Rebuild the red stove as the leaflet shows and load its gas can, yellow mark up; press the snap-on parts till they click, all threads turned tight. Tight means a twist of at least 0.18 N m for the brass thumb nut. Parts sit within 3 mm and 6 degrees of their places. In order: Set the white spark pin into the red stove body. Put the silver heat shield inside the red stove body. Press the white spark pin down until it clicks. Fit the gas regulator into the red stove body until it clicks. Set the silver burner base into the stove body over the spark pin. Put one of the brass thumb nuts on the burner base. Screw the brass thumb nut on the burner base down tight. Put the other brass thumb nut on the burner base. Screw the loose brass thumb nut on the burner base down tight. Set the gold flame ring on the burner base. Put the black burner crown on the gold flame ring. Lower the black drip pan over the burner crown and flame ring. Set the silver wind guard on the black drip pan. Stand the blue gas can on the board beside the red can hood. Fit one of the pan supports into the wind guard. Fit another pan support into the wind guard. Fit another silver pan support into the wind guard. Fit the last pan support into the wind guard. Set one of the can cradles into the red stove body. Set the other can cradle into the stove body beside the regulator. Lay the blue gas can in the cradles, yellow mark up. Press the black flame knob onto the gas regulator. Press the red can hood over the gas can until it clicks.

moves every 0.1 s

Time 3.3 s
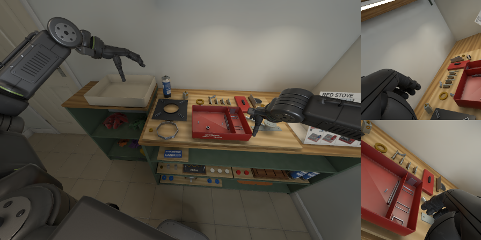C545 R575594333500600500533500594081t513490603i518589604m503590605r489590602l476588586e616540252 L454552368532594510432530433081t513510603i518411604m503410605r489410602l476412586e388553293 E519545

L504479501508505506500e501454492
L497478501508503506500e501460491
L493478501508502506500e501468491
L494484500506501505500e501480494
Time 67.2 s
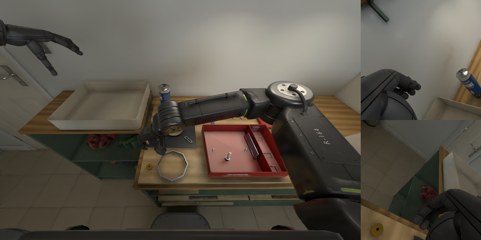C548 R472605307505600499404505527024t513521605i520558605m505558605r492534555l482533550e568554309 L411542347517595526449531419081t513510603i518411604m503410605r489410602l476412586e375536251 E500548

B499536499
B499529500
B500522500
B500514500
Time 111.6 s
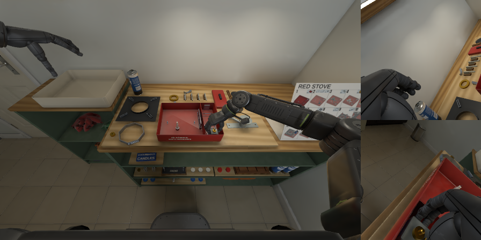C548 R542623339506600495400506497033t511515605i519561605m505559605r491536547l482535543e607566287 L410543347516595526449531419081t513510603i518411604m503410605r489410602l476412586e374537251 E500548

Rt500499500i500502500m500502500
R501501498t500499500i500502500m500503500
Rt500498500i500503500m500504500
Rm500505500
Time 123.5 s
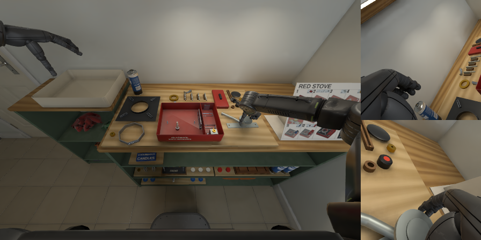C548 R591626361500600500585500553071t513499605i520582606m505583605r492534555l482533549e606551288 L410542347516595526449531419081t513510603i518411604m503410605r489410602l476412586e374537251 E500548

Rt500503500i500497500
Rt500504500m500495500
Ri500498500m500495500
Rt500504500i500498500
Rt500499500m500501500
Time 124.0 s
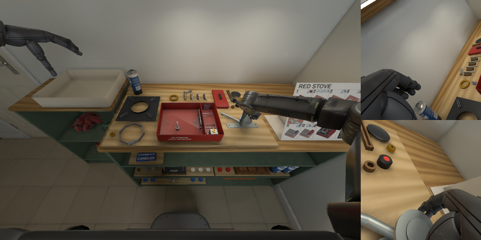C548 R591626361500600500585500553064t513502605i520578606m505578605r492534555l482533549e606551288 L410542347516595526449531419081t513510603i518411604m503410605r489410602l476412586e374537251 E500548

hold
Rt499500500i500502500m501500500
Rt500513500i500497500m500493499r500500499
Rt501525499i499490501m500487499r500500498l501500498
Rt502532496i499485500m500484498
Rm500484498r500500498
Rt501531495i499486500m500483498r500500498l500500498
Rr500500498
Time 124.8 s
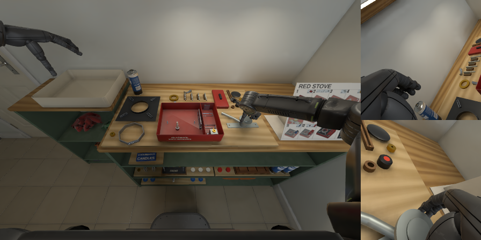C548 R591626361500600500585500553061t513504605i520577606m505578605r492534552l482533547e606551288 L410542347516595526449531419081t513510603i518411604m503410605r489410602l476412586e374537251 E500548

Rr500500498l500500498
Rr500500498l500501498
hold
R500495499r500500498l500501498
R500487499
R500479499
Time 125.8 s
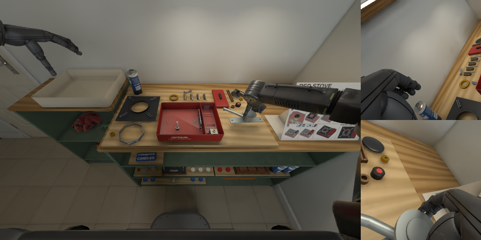C548 R591612361500600500585500553061t513504605i520577606m505578605r492535547l482535543e608545286 L410542347516595526449531419081t513510603i518411604m503410605r489410602l476412586e374537251 E500548

R500445499e497464494
R500447499r500501499e495464494
R500454499e495470494
R501468498e496482497
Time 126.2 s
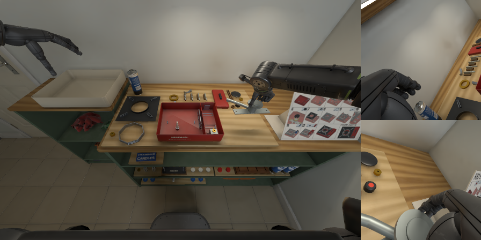C548 R591595361500600500585500553061t513504605i520577606m505578605r492536547l482535543e607534284 L410542347516595526449531419081t513510603i518411604m503410605r489410602l476412586e374537251 E500548

R501482499e497491499
hold
hold
hold
hold
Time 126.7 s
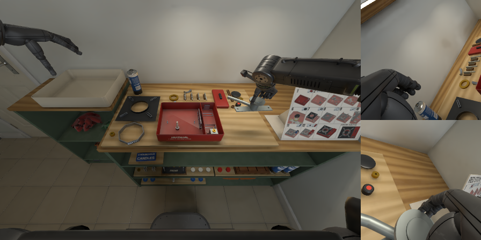C548 R591592361500600500585500553061t513504605i520577606m505578605r492536547l482535543e606531283 L410542347516595526449531419081t513510603i518411604m503410605r489410602l476412586e374537251 E500548

hold
B506502500
B517505500
B529509500
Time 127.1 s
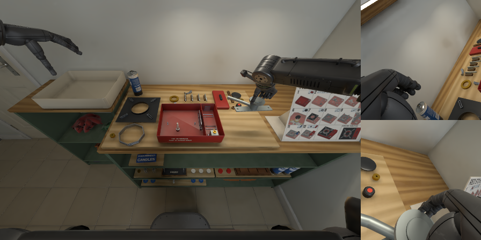C547 R591592362500600501585500553061t513504605i520577606m505578605r492536547l482535543e606531284 L410541348516595526449531420081t513510603i518411604m503410605r489410602l476412586e374537252 E500548

B538511500
B545514500
B549515500
B551515500
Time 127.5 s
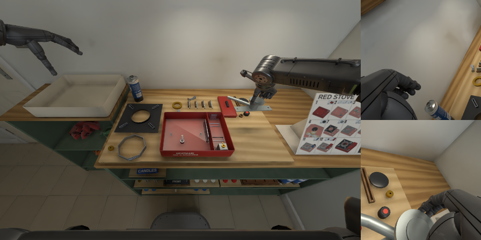C548 R591593362500600500585500553061t513504605i520577606m505578605r492536547l482535543e607531280 L410542347516595525449530419081t513510603i518411604m503410605r489410602l476412586e375536249 E500548

B549514500
B543513500
B535511500
B525508500
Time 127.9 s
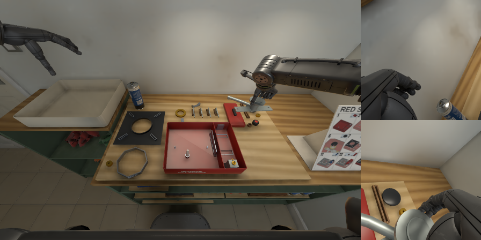C548 R591593361500600500585500553061t513504605i520577606m505578605r492536547l482535543e607531280 L410542346516595526449530419081t513510603i518411604m503410605r489410602l476412586e375537248 E500548

B514504500
hold
hold
hold
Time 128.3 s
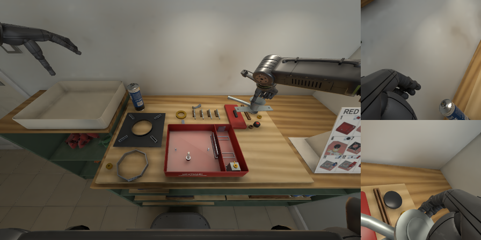C548 R591592361500600500585500553061t513504605i520577606m505578605r492536547l482535543e607531283 L410541346516595526449531420081t513510603i518411604m503410605r489410602l476412586e374537251 E500548

R500500500
hold
hold
hold
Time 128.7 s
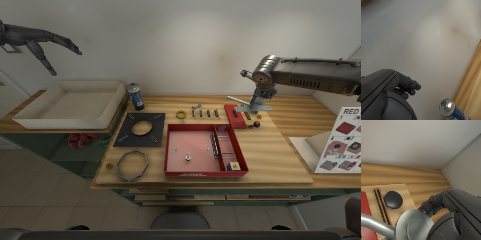C548 R591593361500600500585500553061t513504605i520577606m505578605r492536547l482535543e606531282 L410542347517595526449530419081t513510603i518411604m503410605r489410602l476412586e374536251 E500548

hold
R493498493500491500500
R485499490500482500500
R477499486500474500500
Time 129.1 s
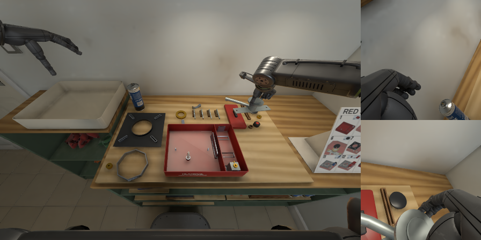C548 R588592360500600500578500563061t513504605i520577606m505578605r492536547l482535543e608531281 L410542347516595526449531419081t513510603i518411604m503410605r489410602l476412586e374537251 E500548

R473499483500470500500
R471499482500467500500e513502484
R470499482500466501500e512501484
R470499482500466501500e512505485
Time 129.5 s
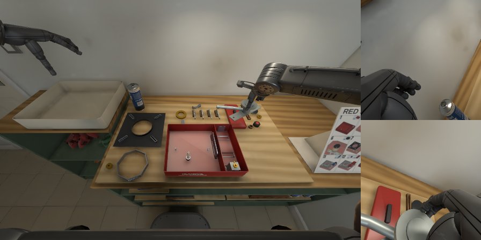C548 R578592354500600500548500588061t513504605i520577606m505578605r492536547l482535543e612532276 L410542347517595526449531419081t513510603i518411604m503410605r489410602l476412586e374537251 E500548

R470499482500467501500e513513487
R471499482500467500500
R471499482500466500500
R471499481500466501500
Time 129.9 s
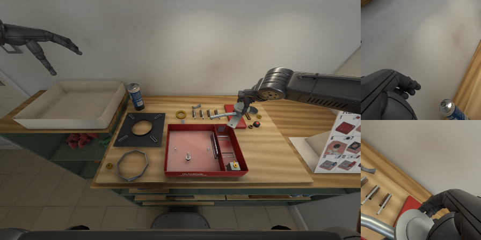C548 R567593348501600500511500599061t513504605i520577606m505578605r492536547l482535543e617536271 L410542347516595526449531419081t513510603i518411604m503410605r489410602l476412586e374537251 E500548

R470499481500466501500
R470498482500466501500
R470499482500466501500e501500498
R471499482500466501500
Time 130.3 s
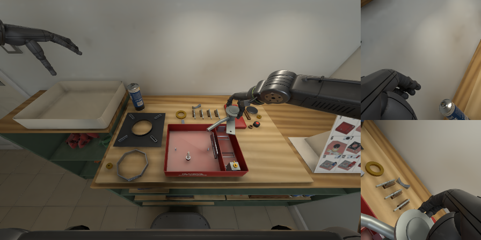C548 R557593343500600500470500596061t513504605i520577606m505578605r492536547l482535543e618537269 L410542347516595526449531419081t513510603i518411604m503410605r489410602l476412586e374537252 E500548

R471499482500466501500
R471499482500466501500
R470499482500466501500
R470499483499466501500
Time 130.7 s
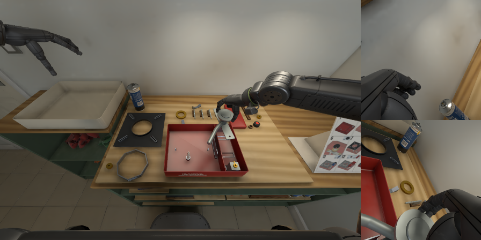C548 R547593337500600501435500576061t513504605i520577606m505578605r492536547l482535543e618538270 L410542347516595526449531419081t513510603i518411604m503410605r489410602l476412586e374537252 E500548

R470500483499467500500
R471502483500467500500e489501517
R471505483500466501500e489503518
R472509483500466501500e487507521
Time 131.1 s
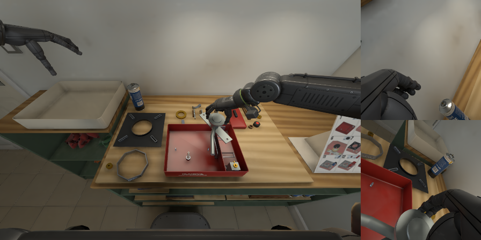C548 R537594331500600501411500545061t513504605i520577606m505578605r492536547l482535543e615538275 L410542347516595526449531419081t513510603i518411604m503410605r489410602l476412586e374537251 E500548

R473511483499466501500e485508523
R473514484499466501500
R474515484500466500500
R474515484500466501500
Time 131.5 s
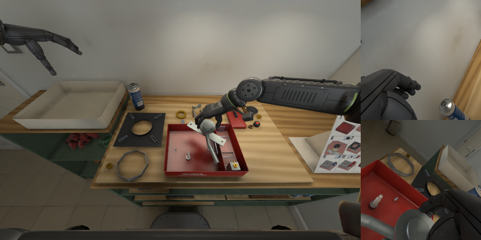C548 R527599326500600500400500506061t513504605i520577606m505578605r492536547l482535543e610541283 L410542347516595526449531419081t513510603i518411604m503410605r489410602l476412586e374536251 E500548

R474515484500467501500
R474515484500467501500
R475516484500467500500e470512528
R477518486500470500500e473512524
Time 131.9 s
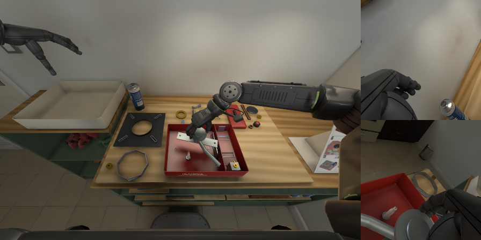C548 R518604321500600500406500467061t513504605i520577606m505578605r492536547l482535543e602546292 L410542347516595526449531419081t513510603i518411604m503410605r489410602l476412586e374537251 E500548

R481521488500475500500e474512521
R488525492500484500500
R495525495
R499518497
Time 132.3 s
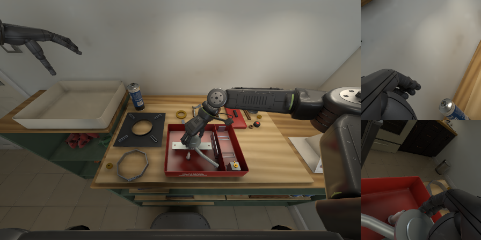C548 R514613319500600500413500450061t513504605i520577606m505578605r492536547l482535543e595550297 L410542347517595526449531419081t513510603i518411604m503410605r489410602l476412586e375536251 E500548

R501509498
hold
hold
hold
R502499500498500499500
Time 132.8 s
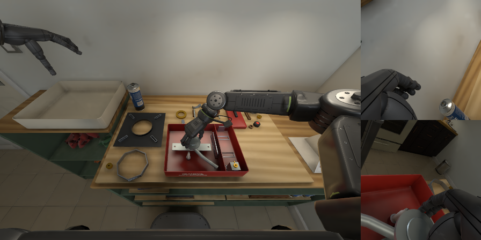C548 R514614319500600500413500450061t513504605i520577606m505578605r492536547l482535543e595552297 L410541347517595526449531419081t513510603i518411604m503410605r489410602l476412586e374536251 E500548

R503499500497500498500
R503504500497500498500
R502509499498500498500
R501513499
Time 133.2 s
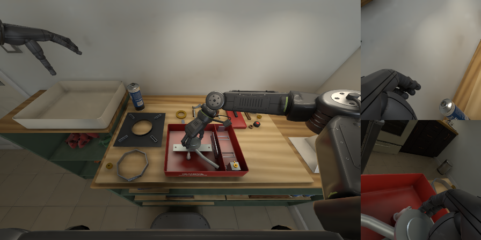C548 R515616319503600496413500450061t513504605i520577606m505578605r492536547l482535543e594553298 L410542347517595526449531419081t513510603i518411604m503410605r489410602l476412586e374536251 E500548

R501514499
R501514499
R501513499e497504502
R501508499
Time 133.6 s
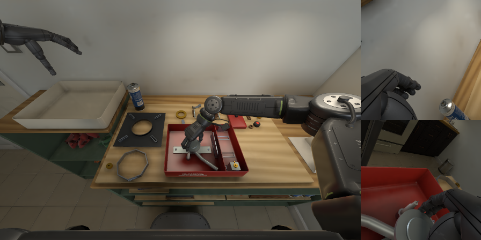C548 R515621319503600496413501450061t513505605i520577606m505578605r492536547l482535543e593555299 L410541347517595526449531419081t513510603i518411604m503410605r489410602l476412586e374536251 E500548

R501503499
hold
Rt502530495i498486500
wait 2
R501501499t501515500i499493501m500491500
Rt500500501i501500500m501500500
Rt500499500i500501500m500501500
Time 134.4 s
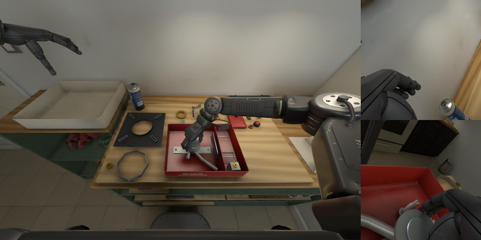C548 R515622319503600496413500450063t513502605i520578606m505579605r492536547l482535543e593555299 L410541347517595526449531419081t513510603i518411604m503410605r489410602l476412586e374536252 E500548

Rt500499500i500502500m500502500
Rt500499500i500502500m500502500
Rt500498500i500503500m500503500
Rt500491499i500507499m500506500r500500502l500498502
Rt500493499i500505499m500505500r500499503l500499502
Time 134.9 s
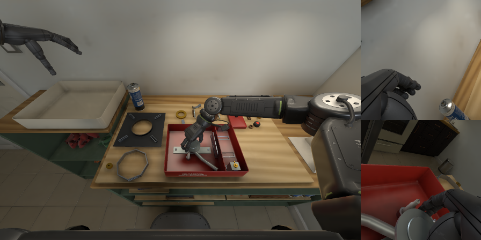C548 R515622319503600496413501450071t513499605i520583606m505583605r492536547l482535543e593555299 L410541347517595526449531419081t513510603i518411604m503410605r489410602l476412586e374536251 E500548

Rm500502500r500498506l501498505
Ri500499500l500499502
Rl500500501
Rr500500502l500500501
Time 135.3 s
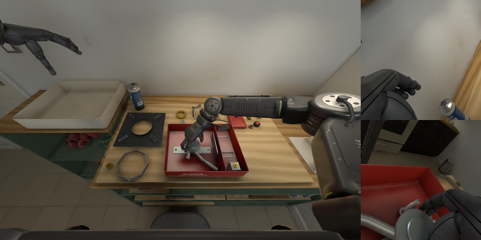C548 R515622319503600496413501450078t512494604i520584605m505585605r492534553l482533547e593555299 L410541347517595526449531419081t513510603i518411604m503410605r489410602l476412586e374536251 E500548

Rr500500502
hold
Rr500500502l501499503
hold
R501498499t500505500i500497500m500497500
R501489499t500511500i500491500m500491500
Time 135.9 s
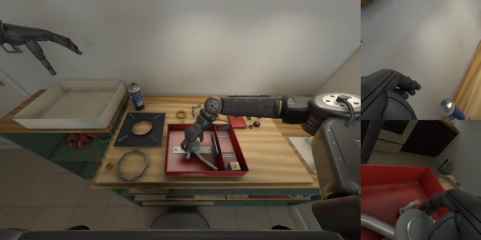C548 R515622319503600496413501450074t513496604i520582605m505583605r492534555l482532550e593555299 L410541347517595526449531419081t513510603i518411604m503410605r489410602l476412586e374536251 E500548

R502481500500501500500t500514500i500488500m500488500
R510478504501507501500t500514500i500488500m500488500
R520482509502515501500t500506500i500498500m500497500
R534488516503525501500t500511500i500496500m500496500r500500498l500501499
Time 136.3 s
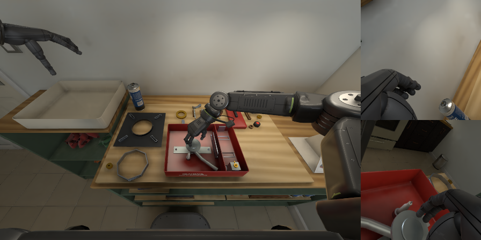C548 R519615321502600497409501460050t513510604i520572605m505572605r492534555l482532550e597552296 L410542347517595526449531419081t513510603i518411604m503410605r489410602l476412586e375536251 E500548

R546494522503533501500t500501500r499500500l500501500e537491469 L502499499
R552498526503539501500t500502500i500495500m500495500
R554500527504541501500i500495500m500495500r500500501
R554499527504541500500t500507500
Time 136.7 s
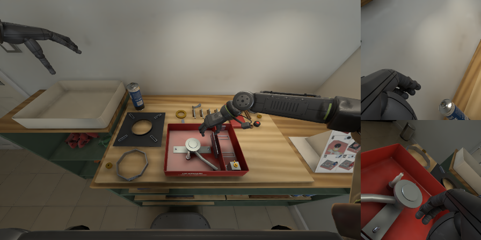C548 R536614330500600501400500504042t513513604i520567605m505567605r491534555l482533550e609549285 L410541347517595526449531419081t513510603i518411604m503410605r489410602l476412586e374536252 E500548

R554499527504541499500t501520496i499492499m500492498r500500498l500500498
R554499527504541499500t500503500i500498500m500498500r500500499l500499500e519492473
R553500527504541498500t500494500i500501500m500500501r500500501
R553499528504541498500m500503501r500500501l500500501
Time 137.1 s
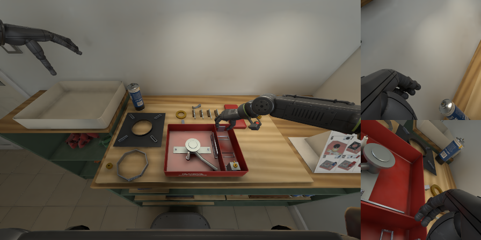C548 R554615340503600504414501550034t513518604i520564605m505565605r492534555l482532550e617548274 L410542347516595526449531419081t513510603i518411604m503410605r489410602l476412586e374537252 E500548

R553500528504541497500t500493501r500500501
R553500528503541497500e507503488
R553499529503542496500
R553499529503542496500
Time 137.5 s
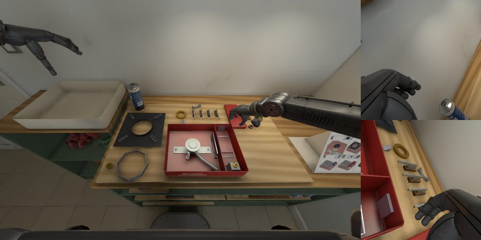C548 R572615350508600504448501585040t513513605i520565605m505566605r492534555l482533550e620548269 L410542347516595526449531419081t513510603i518411604m503410605r489410602l476412586e374536252 E500548

R553499529503542495500
R553501529502542495500
R553504529501542495500
R552507529501542495500
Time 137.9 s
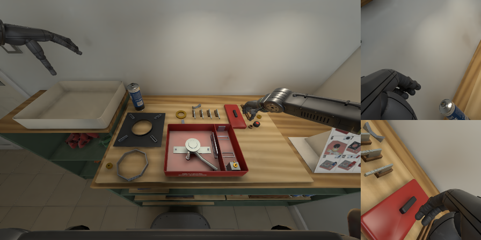C548 R591616360514599500495501600040t513513605i520565605m505566605r492534555l482533550e619549271 L410542347516595526449531419081t513510603i518411604m503410605r489410602l476412586e374536252 E500548

R552509530501541494500e481502530
R552511529500541494500e476503535
R552511529499542495500e470504539
R551512529498542495500
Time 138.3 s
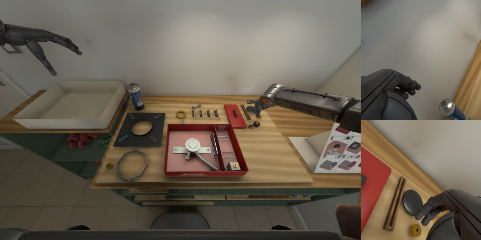C548 R609620370516598491543501590040t513513605i520565605m505566605r492534555l482533550e612550281 L410542347516595526449531419081t513510603i518411604m503410605r489410602l476412586e374536252 E500548

R548513527498539495500
R535517520499529496500
R521520512500518497500
R509515505500509498500
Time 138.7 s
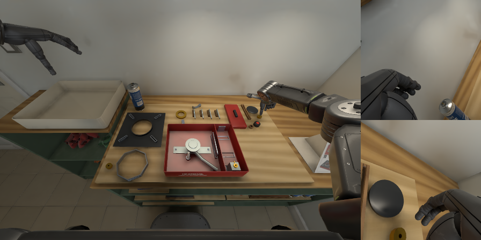C548 R621625376516597484570501572040t513513605i520565605m505566605r492534555l482533550e601556293 L410541347516595526449531419081t513510603i518411604m503410605r489410602l476412586e374536251 E500548

hold
R500502499
hold
hold
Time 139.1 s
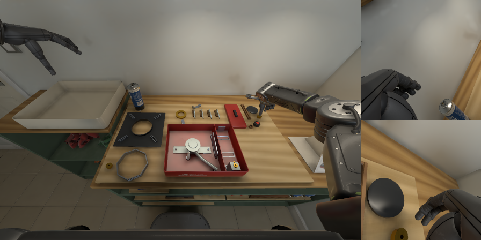C548 R621626376516597484571500571040t513513605i520565605m505566605r492534555l482533550e599558295 L410541347516595526449531419081t513510603i518411604m503410605r489410602l476412586e374536251 E500548

R499509498
R499517497501500500500
R499523497
R499522498
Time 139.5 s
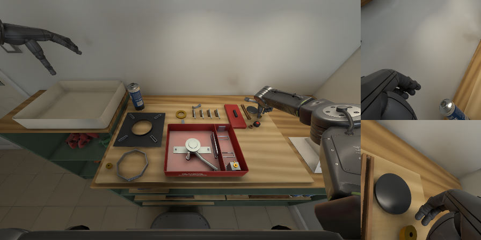C548 R621632376516597484571500571040t513513605i520565605m505566605r492534555l482533550e598560295 L410541347516595526449531419081t513510603i518411604m503410605r489410602l476412586e374536251 E500548

R499515499
R500507499
hold
hold
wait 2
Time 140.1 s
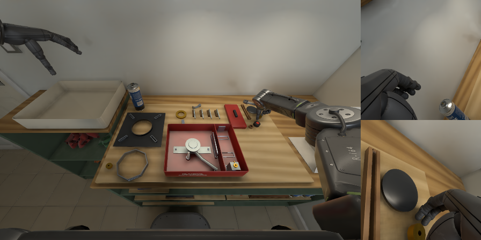C548 R621635376516597484571500571040t513513605i520565605m505566605r492534555l482533550e597563296 L410541347516595526449531419081t513510603i518411604m503410605r489410602l476412586e374536251 E500548

Rt500504500i500497500m500497500
Rt500506500i500495500m500495500
hold
Rt500505500i500495500m500495500
Rt500504500i500495500m500495500
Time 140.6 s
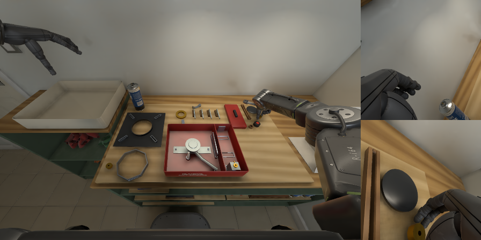C548 R621635376516597484571500571028t513520605i520560605m505560605r492534555l482533550e597563296 L410541347516595526449531419081t513510603i518411604m503410605r489410602l476412586e374536251 E500548

Rt500504500i500495500m500495500
Rt500504500i500495500m500495500
Rt500504500i500495500m500495500
Rt500501500i500499500m500499500
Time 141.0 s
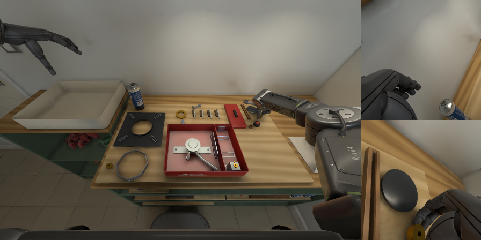C548 R621635376516597484571500571021t513522605i520555606m505555606r492534555l482533550e597563296 L410541347516595526449531419081t513510603i518411604m503410605r489410602l476412586e374536251 E500548

Rt500505498i500499499m500499499
Rt501510497i500497499m500497498r500500498l500500498
Rt501513496i499495498m500495497l501500498
Rt501511497r500500497
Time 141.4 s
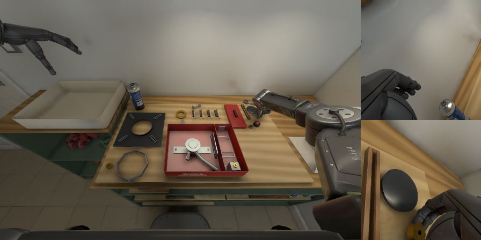C548 R621635376516597484571500571019t513524604i520555605m505555605r492534554l482533549e597563296 L410541347516595526449531419081t513510603i518411604m503410605r489410602l476412586e374536251 E500548

Ri499494498m500494498l501501498
Rm500495499r500500498l501500498
Rr500500498
Rr500500498l500500498
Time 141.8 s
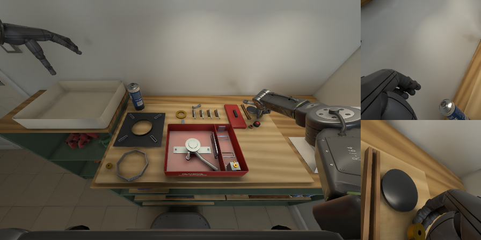C548 R621635376516597484571500571019t513524604i520555605m505555605r492534551l483533547e597563296 L410541347516595526449531419081t513510603i518411604m503410605r489410602l476412586e374536251 E500548

hold
Ri499494499r500500498l500500498
R500495498
R500487498r500500498l500500498
R500479499
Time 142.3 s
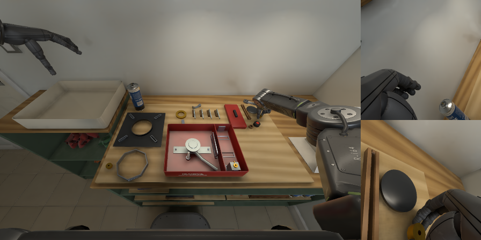C548 R621634376516597484571499571019t513524604i520555605m505555605r492533549l482533544e597562295 L410541347516595526449531419081t513510603i518411604m503410605r489410602l476412586e374536251 E500548

R500474499
R500468499e505483497
R499460498r500501499l500501499e506477496 Le500498501
R500457498
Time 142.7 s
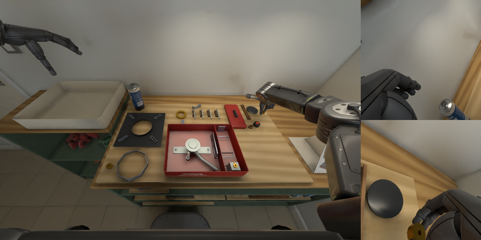C548 R621624376516597485571499571019t513524604i520555605m505555605r492534548l482534543e600556294 L410542347516595526449531419081t513510603i518411604m503410605r489410602l476412586e374537251 E500548

R500460498
R500470499
R500483499r499501500l500501500
R500493499
